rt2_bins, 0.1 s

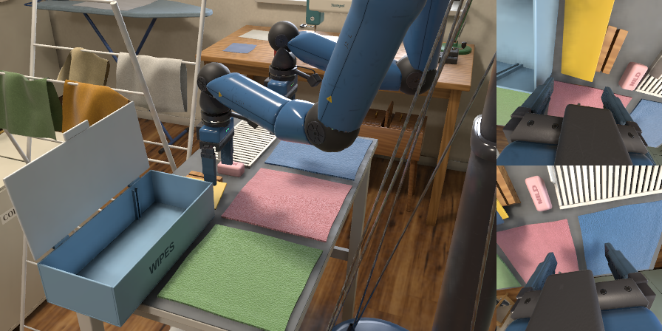R 386 -160 135, 0 0 -100, 0 -100 0, 94. L 474 44 85, 0 0 -100, 5 -100 0, 94. Base. Camera -4 1001 679, 34 -81 -48, -92 -38 -1

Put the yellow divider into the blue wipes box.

0 128 128 128 128 128 128 0 129 128 116 128 128 130 1 128 128 128
